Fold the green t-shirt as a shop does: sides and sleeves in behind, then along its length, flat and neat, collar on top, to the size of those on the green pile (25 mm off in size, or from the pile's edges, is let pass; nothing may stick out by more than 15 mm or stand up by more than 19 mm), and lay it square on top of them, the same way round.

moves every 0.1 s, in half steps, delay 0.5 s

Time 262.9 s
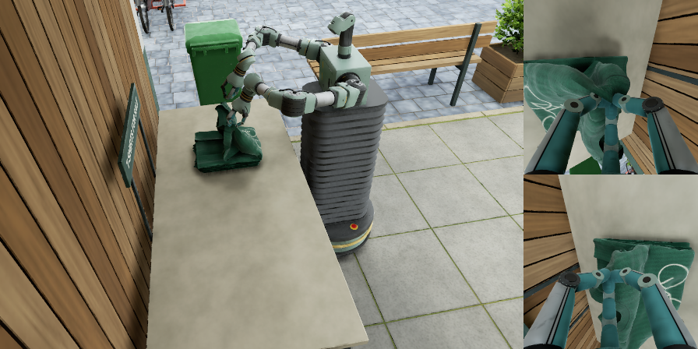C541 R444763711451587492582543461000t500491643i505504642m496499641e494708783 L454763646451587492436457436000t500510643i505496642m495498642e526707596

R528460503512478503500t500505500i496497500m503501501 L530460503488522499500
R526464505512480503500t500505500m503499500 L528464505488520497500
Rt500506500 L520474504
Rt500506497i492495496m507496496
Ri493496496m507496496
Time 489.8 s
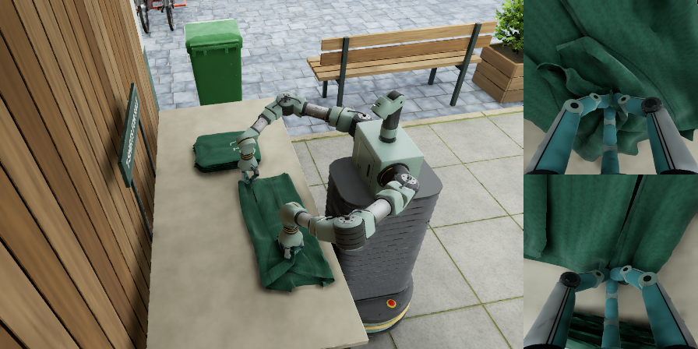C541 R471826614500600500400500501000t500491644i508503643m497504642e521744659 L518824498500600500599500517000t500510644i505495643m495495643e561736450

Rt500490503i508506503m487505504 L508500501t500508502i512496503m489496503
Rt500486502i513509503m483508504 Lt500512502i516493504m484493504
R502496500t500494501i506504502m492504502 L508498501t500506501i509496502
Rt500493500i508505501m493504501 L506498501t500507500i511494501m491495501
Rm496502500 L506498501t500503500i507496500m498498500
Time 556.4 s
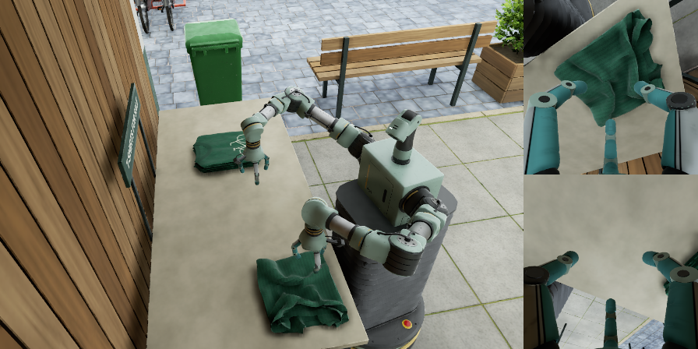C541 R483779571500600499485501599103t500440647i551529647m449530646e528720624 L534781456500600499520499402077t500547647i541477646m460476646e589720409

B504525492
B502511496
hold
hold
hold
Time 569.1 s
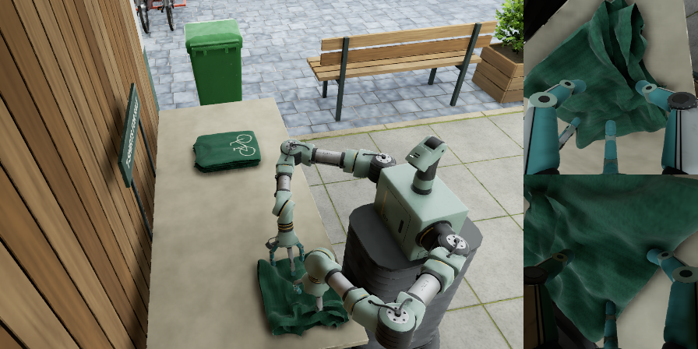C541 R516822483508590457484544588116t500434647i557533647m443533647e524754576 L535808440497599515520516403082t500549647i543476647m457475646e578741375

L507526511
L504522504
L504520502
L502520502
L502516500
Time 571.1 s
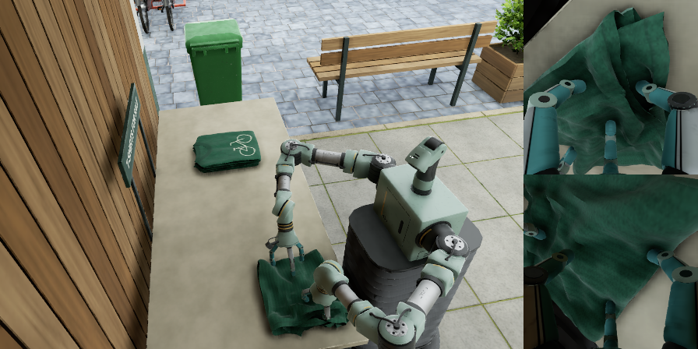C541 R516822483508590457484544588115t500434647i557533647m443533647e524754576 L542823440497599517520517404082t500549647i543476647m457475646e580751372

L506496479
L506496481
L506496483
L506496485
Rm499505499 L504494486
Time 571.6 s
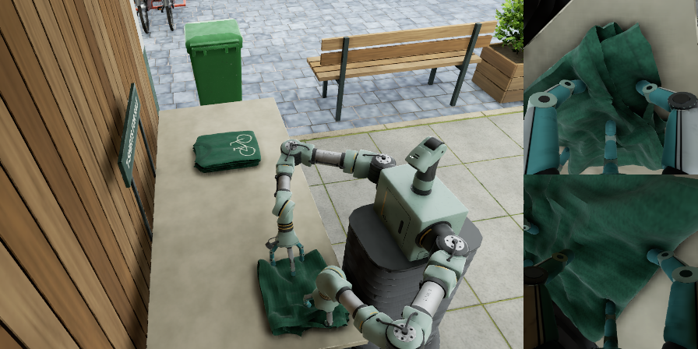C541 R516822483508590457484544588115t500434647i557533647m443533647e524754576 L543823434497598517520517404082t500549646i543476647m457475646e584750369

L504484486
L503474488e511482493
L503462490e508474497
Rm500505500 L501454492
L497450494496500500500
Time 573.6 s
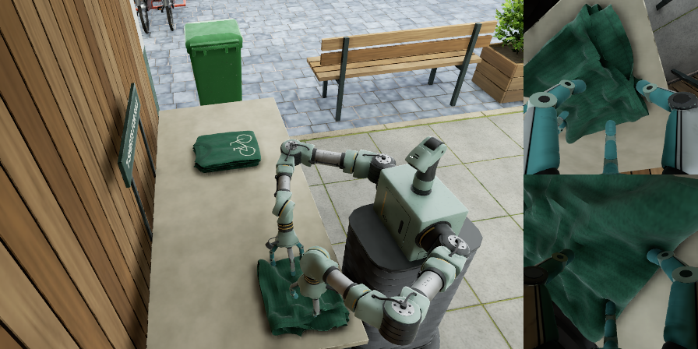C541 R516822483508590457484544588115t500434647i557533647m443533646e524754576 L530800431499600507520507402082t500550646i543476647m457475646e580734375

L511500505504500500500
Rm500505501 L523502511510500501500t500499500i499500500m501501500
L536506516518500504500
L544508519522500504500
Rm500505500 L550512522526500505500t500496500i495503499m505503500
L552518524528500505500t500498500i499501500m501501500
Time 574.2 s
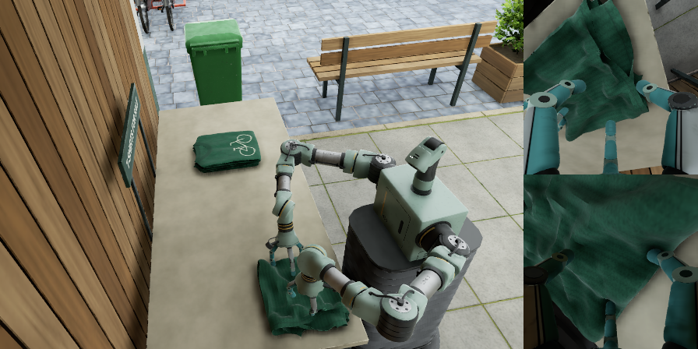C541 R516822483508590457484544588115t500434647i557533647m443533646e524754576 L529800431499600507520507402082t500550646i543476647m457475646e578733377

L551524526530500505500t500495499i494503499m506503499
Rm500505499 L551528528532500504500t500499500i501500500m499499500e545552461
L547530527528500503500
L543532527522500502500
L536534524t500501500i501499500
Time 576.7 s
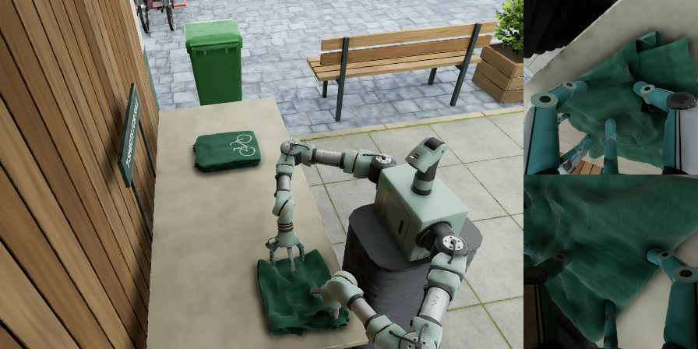C541 R516822483508590457484544588115t500434647i557533647m443533647e524754576 L549820443494592539519539410076t500546646i540477646m460477646e592757363

L506496485t500502500
L506496487
L503494488
L501486490
L499476490
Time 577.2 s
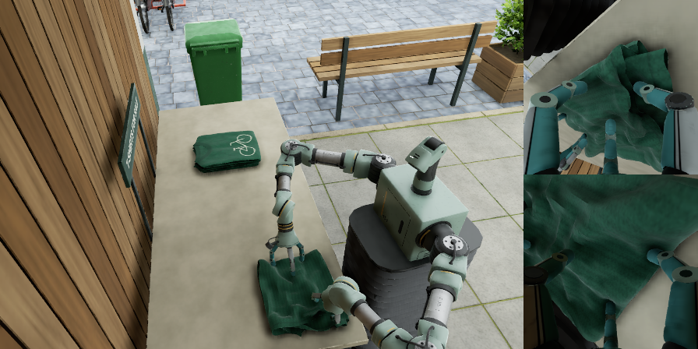C541 R516822483508590457484544588115t500434647i557533647m443533647e524754576 L550821438494592539519539410076t500546647i540477646m460477646e596757361

L497468490
L493468489
L483474490t500499500
L471482489
Re498506500 L457488487e477488511
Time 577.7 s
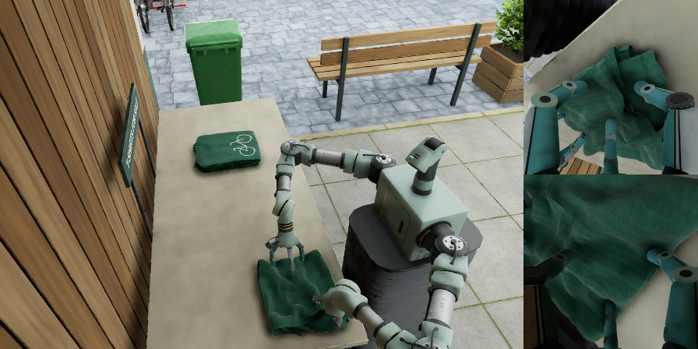C541 R516822483508590457484544588115t500434647i557533647m443533647e524754576 L550820435494592539519539410077t500547647i540477646m460477646e599756359

L447492486
L445496488
L451502492
L458512495
L466522498
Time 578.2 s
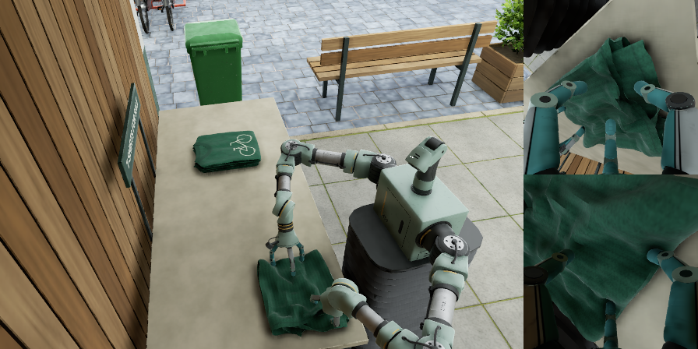C541 R516822483508590457484544589115t500434647i557533647m443533647e524754576 L547815433494592539519539410077t500547647i540477646m460477646e599754359

L474528499
L482530502
L484522502
L484512502
L482504500
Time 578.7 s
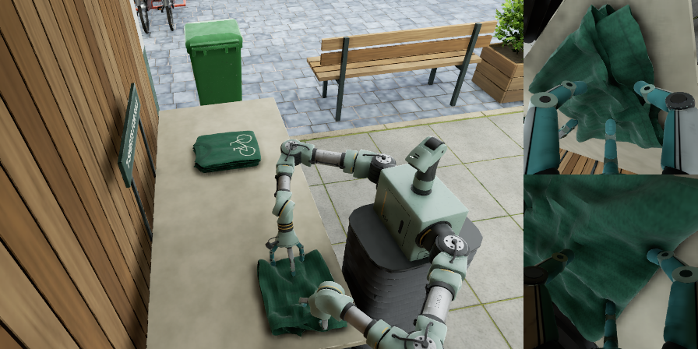C541 R516822483508590457484544589115t500434647i557533647m443533647e524754576 L537816431494592539519539410077t500547647i540477646m460477646e594753362

L480500500
L478498500
L474498497
L472498497
L470498495
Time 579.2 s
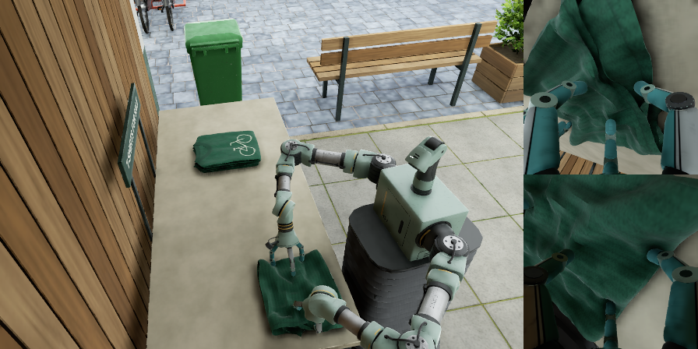C541 R516822483508590457484544589115t500434647i557533647m443533647e524754576 L533820430494592539519539410077t500547647i540477646m460477646e591755364

L468498494
L466498494
L466498494
L464496494
L464496494
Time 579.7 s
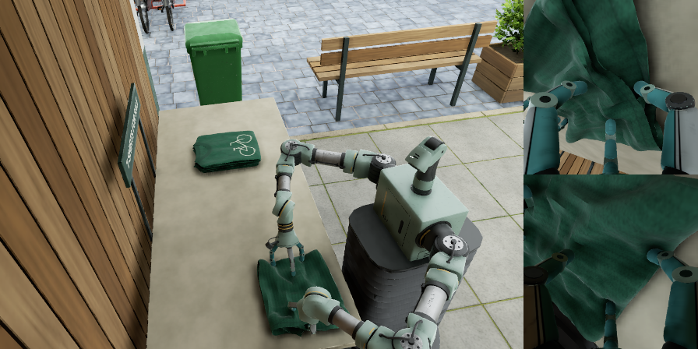C541 R516822483508590457484544588115t500434647i557533647m443533647e524754576 L528821430494592539519539410077t500547647i540477646m460477646e588756366

Ri500501500 L465496492
L467498492
L467498492
L467498492
L468496494
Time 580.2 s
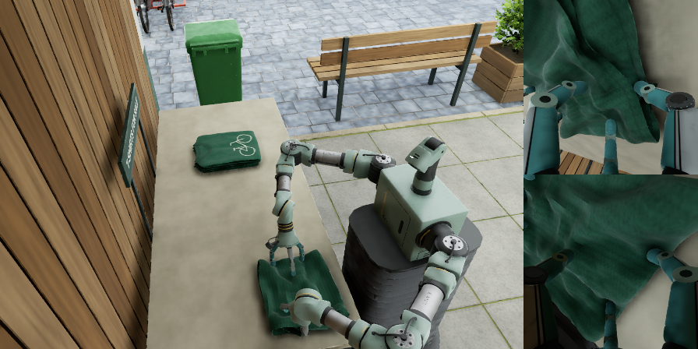C541 R516822483508590457484544588115t500434647i557533647m443533647e524754576 L521821428494592539519539410077t500547647i540477646m460477646e584756368

L471496493
L473496493
L475496493
L476498495
L478498496
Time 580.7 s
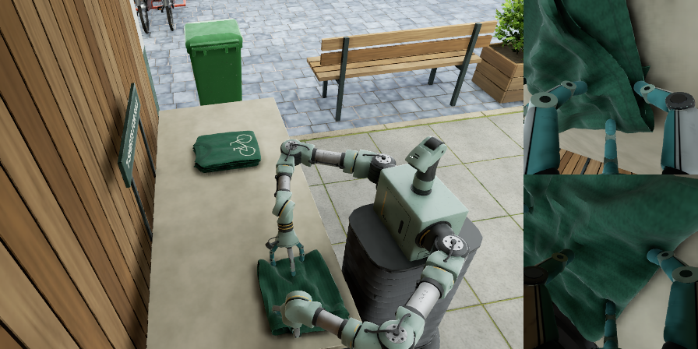C541 R516822483508590457484544588115t500434647i557533647m443533647e524754576 L514821427494592539519539410077t500547647i540477646m460477646e580756372

L482498496
hold
hold
hold
hold
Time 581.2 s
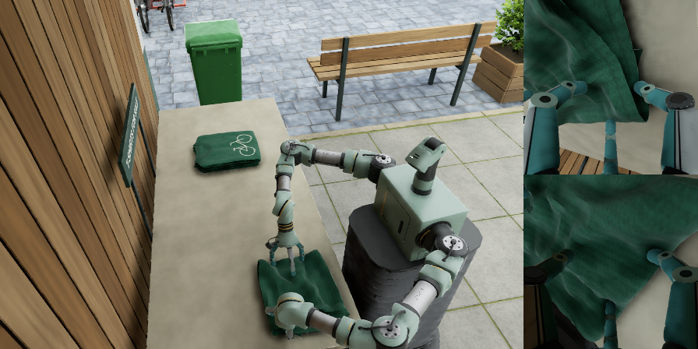C541 R516822483508590457484544588115t500434647i557533647m443533647e524754576 L509820425494592539519539410077t500547647i540477646m460477646e577756375

hold
L498486496
L497476492
L497464490
L499460490
L501456494494502499500
L504452498488506501500t500501499i501499500
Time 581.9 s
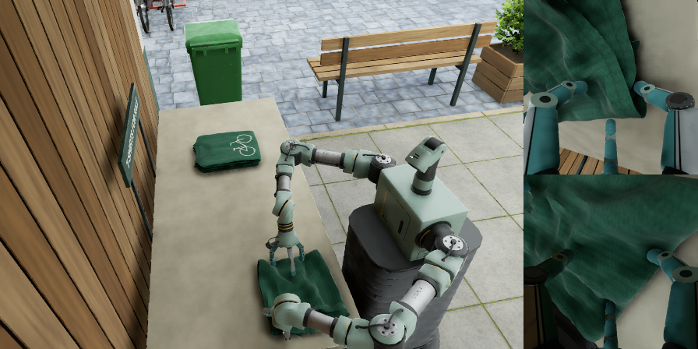C541 R516822483508590457484544588115t500434647i557533647m443533647e524754576 L507820425494592539519539410077t500547647i540477646m460477646e575756376

L509450505482510500500
L517450510478512500500i502499500m499499500
L524450517476512499500t500501500
L532452522474512499500m498499500
L537454526476512499500
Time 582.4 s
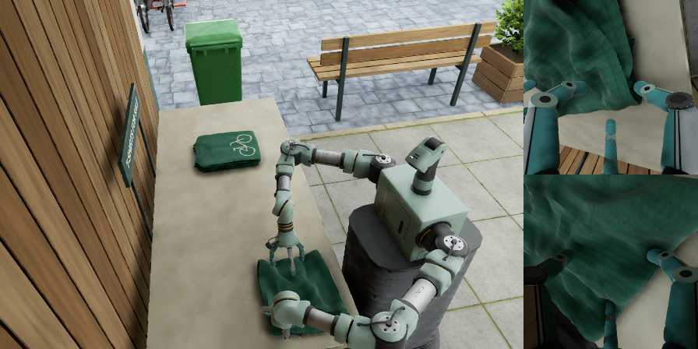C541 R516822483508590457484544588115t500434647i557533647m443533647e524754576 L506814423494592538519538409077t500546647i540477646m460477646e576753376

L543458529476512497500t500501500
L545462533478512498500
L546468535480510498500
L544474535482508498500e496456520
L541478533486508498500e496464518
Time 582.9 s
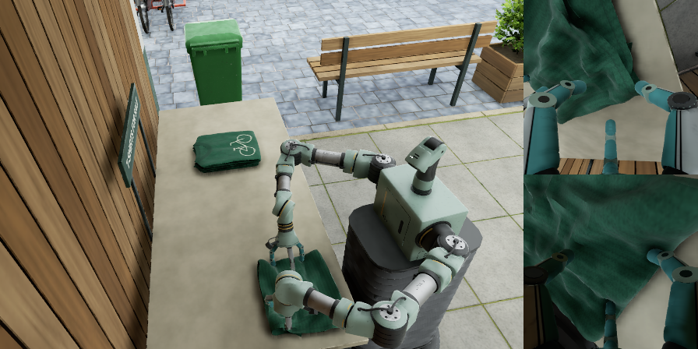C541 R516822483508590457484544588115t500434647i557533647m443533647e524754576 L510805425496597524511524404080t500548646i542476646m459476646e575743378

L530484523490506499500
hold
hold
hold
hold
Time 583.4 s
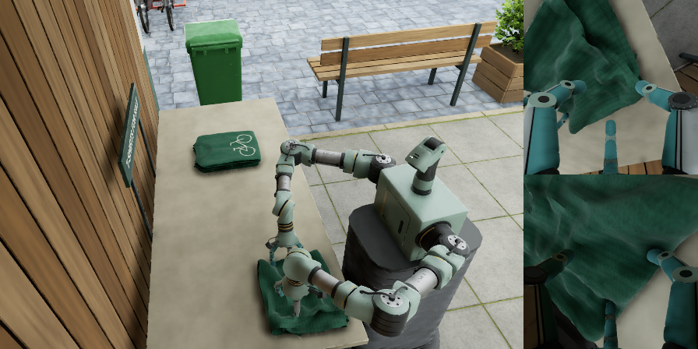C541 R516822483508590457484544588115t500434647i557533647m443533647e524754576 L518799430498599510505510401081t500549646i542476646m458476646e574734381

L512500503504496500500
L521504506508494501500
Ri501500500 L531510508514492502500
L537514510518492502500t500499500m501500500
L541518511520490500500
Ri500501500 L543520513522488500500i499501500m501501500
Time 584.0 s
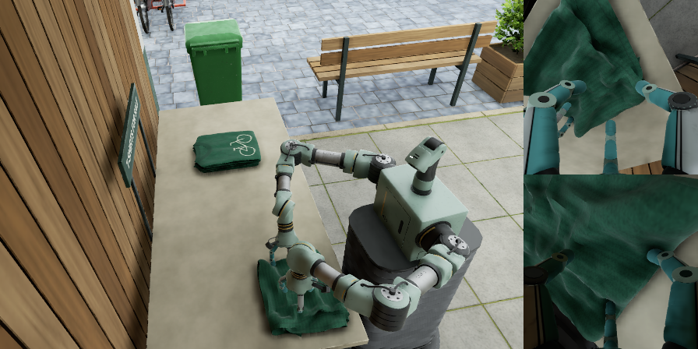C541 R516822483508590457484544588115t500434647i557533647m443533647e524754576 L521797432499600507503507400081t500549646i542476646m458476646e574730382

L541526513524486501500
L539530514526486501500
L535534514526486501500t500495500i495503500m505503500
L531534514526486501500t500500501i499500500m501500500
L526536515520490500500t500500501
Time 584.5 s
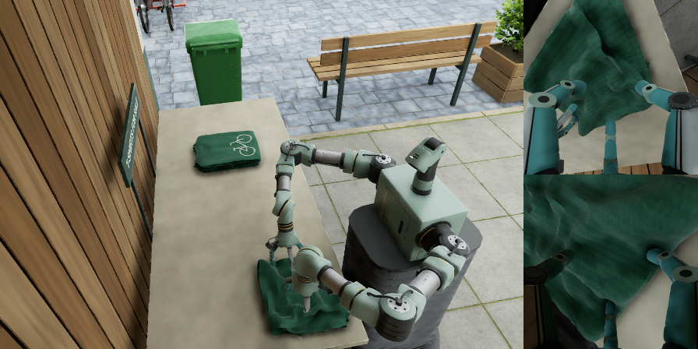C541 R516822483508590457484544588115t500434647i557533647m443533647e524754576 L526799434498599515507515401080t500548646i542476646m458476646e578734377

L521536514514494502500t500501500
L516538516m499500500
Rm499504500 L511536513504498500500
L509534513
L507530511
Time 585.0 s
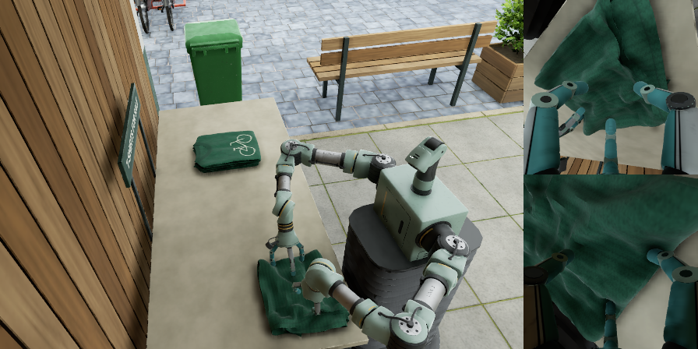C541 R516822483508590457484544588115t500434647i557533647m443533647e524754576 L533806437495595531516532407074t500545646i539478646m461478647e585744369

L505526509
Rm500505500 L501520506
L501518506
L499518506
L500518504
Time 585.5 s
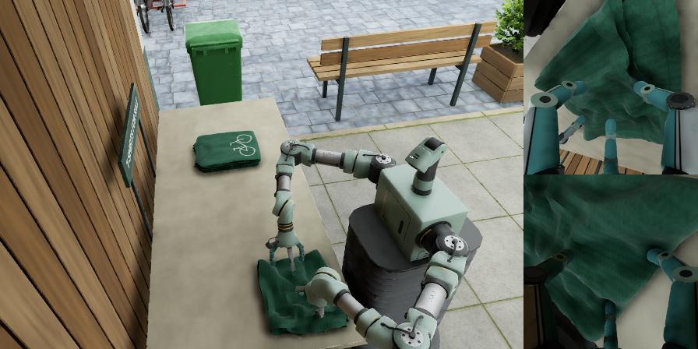C541 R516822483508590457484544588115t500434647i557533647m443533647e524754576 L536813440494593537519538409076t500546647i540477646m460477646e587751367

L500518504
L502516502
L502512502
L502508500
L504504496
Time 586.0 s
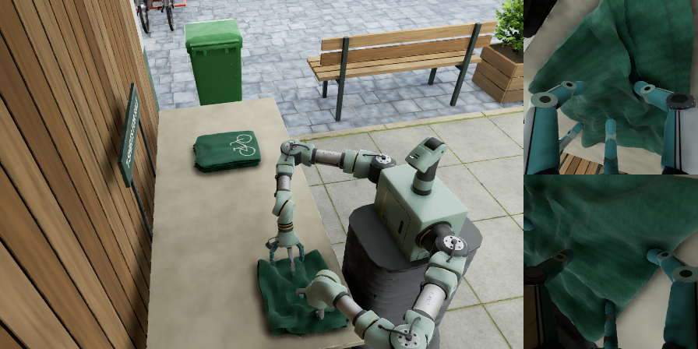C541 R516822483508590457484544588115t500434647i557533647m443533647e524754576 L536818441494593537519538409076t500546647i540477646m460477646e586754367

L507502491
L510500483
L512500479t500501500
L512498479
Rm500505499 L512498481
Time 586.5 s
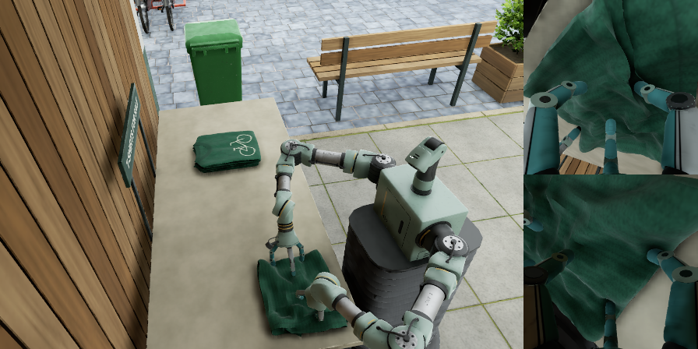C541 R516822483508590457484544588115t500434647i557533647m443533647e524754576 L536821441494593537519538409076t500546646i540477646m460477646e586756367

L510498483t500502500
L510498485
Rm500505500 L508498485
L507498489t500501501
L507496491t500501501
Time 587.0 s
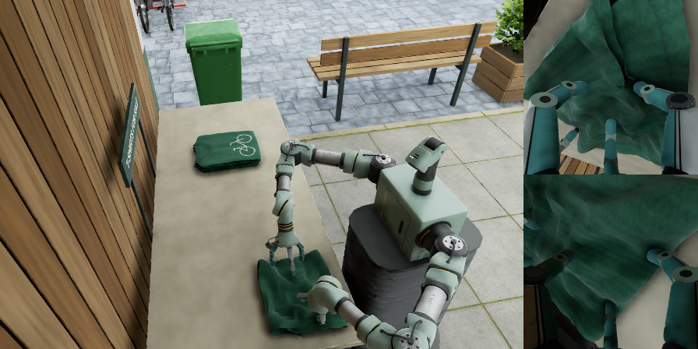C541 R516822483508590457484544588115t500434647i557533647m443533647e524754576 L538822438494593537519538409076t500546646i540477646m460477646e588756365

L507486493
L507476495
L506464497
L506456499t500500499
L510452499t500499499
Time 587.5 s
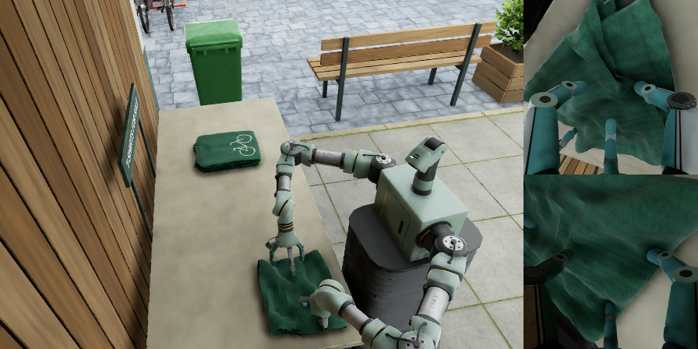C541 R516822483508590457484544588115t500434647i557533647m443533646e524754576 L539822435494593537519538409077t500547646i540477646m460477646e591756364

L514450502e506466499
L524450505e511468495
L529452509
Rm500505501 L535454512
L539460512
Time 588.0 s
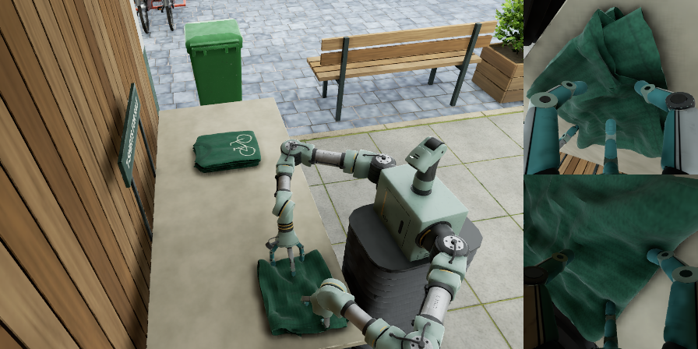C541 R516822483508590457484544588115t500434647i557533647m443533646e524754576 L540817434494593537519538409077t500547647i540477646m460477646e593754363

L539466512
Rm500505500 L535472512
L525482509
hold
Rm500505499
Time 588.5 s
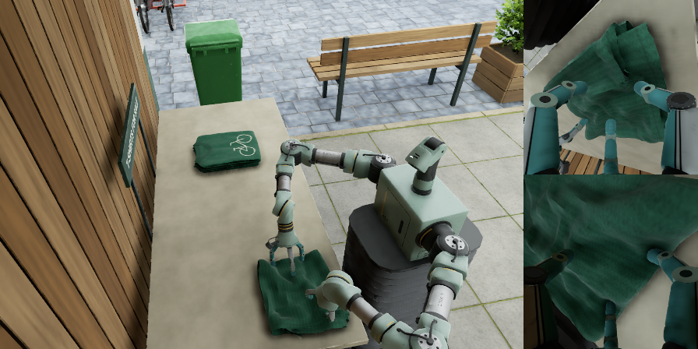C541 R516822483508590457484544588115t500434647i557533647m443533647e524754576 L544808434494593537519538409076t500546646i540477646m460477646e596748361

hold
hold
L505504509
L509510513
L512520517
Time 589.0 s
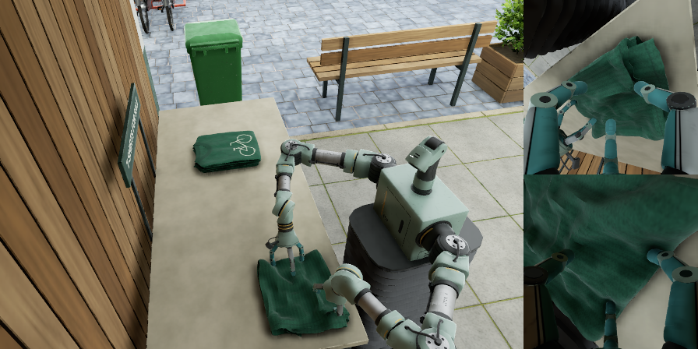C541 R516822483508590457484544589115t500434647i557533647m443533647e524754576 L550803436494593537519538409076t500546646i540477646m460477646e598746360

L516526520
L516534522
L514536522
L510538519
L508538517
L506534515
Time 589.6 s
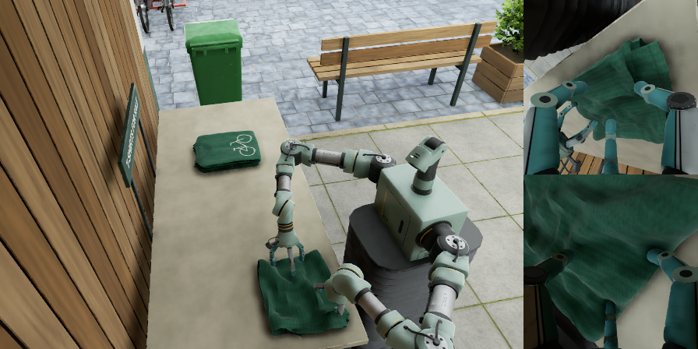C541 R516822483508590457484544589115t500434647i557533647m443533647e524754576 L551805438494593537519538409076t500546646i540477646m460477646e598747360

L505530513
L503524510
Rm500504500 L501518508
L501516506
L500516504
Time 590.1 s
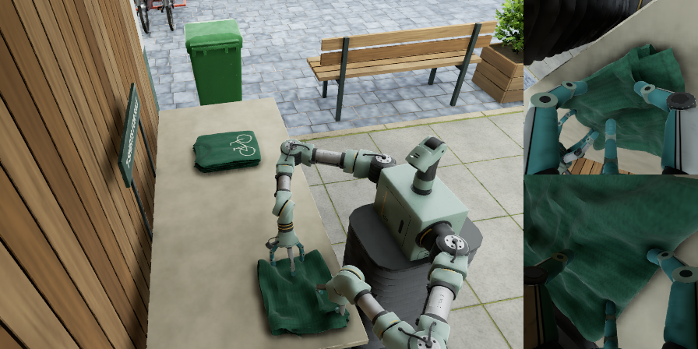C541 R516822483508590457484544588115t500434647i557533647m443533647e524754576 L553813441494593537519538409076t500546646i540477646m460477646e596751361

L500516504
L502516504
L502514502
L502512502
L500508498
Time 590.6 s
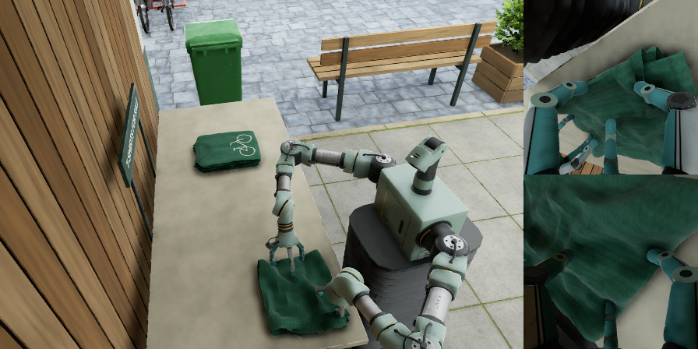C541 R516822483508590457484544588115t500434647i557533647m443533647e524754576 L554818443494593537519538409076t500546646i540477646m460477646e594754362

L503504494
L503502488t500501501
L504500482
L504500478
L506500479
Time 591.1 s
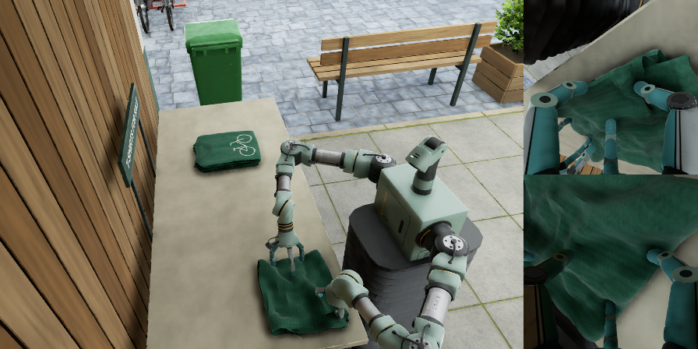C541 R516822483508590457484544588115t500434647i557533647m443533647e524754576 L554821443494593537519538409076t500546646i540477646m460477646e594756362

L506500481t500504500e515492492
L506500483t500505500
L504498484t500506500
L504498486
L504498486
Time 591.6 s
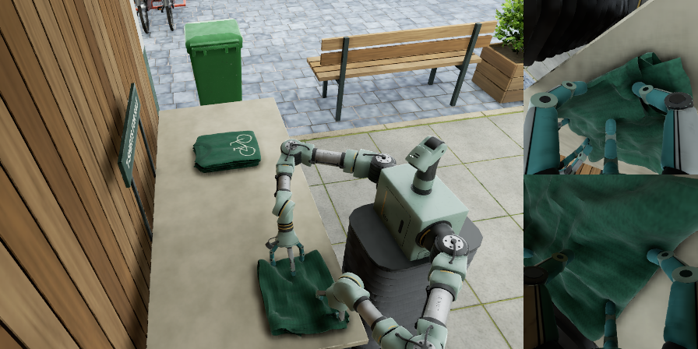C541 R516822483508590457484544588115t500434647i557533647m443533647e524754576 L554821440494593537519538409074t500544647i540477646m460477646e596757361

Ri500501500 L503496488t500505501
Rm500505500 L503488490
L501476494
L498464496
L496456498t500503500i501499500m499499500
